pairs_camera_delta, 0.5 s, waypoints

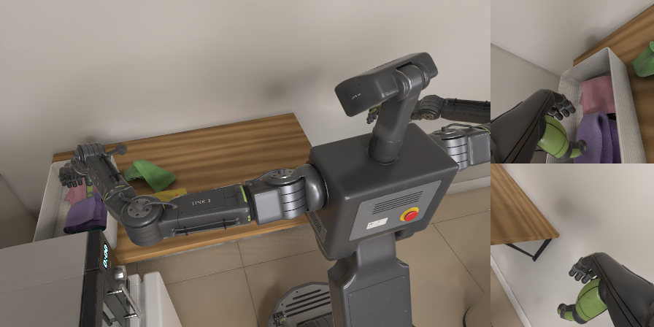R 497 -140 1338, -13 54 83, -62 -70 36, 53, tips 15 13 125, 21 80 125, 4 80 125, -12 81 121, -27 83 110. L -512 77 1125, -18 80 57, 71 51 -49, 52, tips 15 -13 124, 21 -80 126, 4 -81 125, -13 -81 122, -28 -83 109. Base. Camera 1863, -3 -71 -71

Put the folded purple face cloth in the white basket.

R: position x=+0 y=+0 z=+0 rotation rx=+0.0 ry=-0.1 rz=+0.1 grip=-1 thumb thumb_x=+0 thumb_y=+0 thumb_z=+0 index index_x=+0 index_y=+0 index_z=+0 middle middle_x=+0 middle_y=+0 middle_z=+0 little little_x=+0 little_y=+0 little_z=+0 | L: position x=-1 y=+24 z=+47 rotation rx=-4.3 ry=+10.6 rz=+15.0 grip=-1 thumb thumb_x=+0 thumb_y=+0 thumb_z=+0 index index_x=+0 index_y=+0 index_z=+0 middle middle_x=+0 middle_y=+0 middle_z=+0 ring ring_x=+0 ring_y=+0 ring_z=+0 | base forward=+0 left=+0 turn_left=+0.0
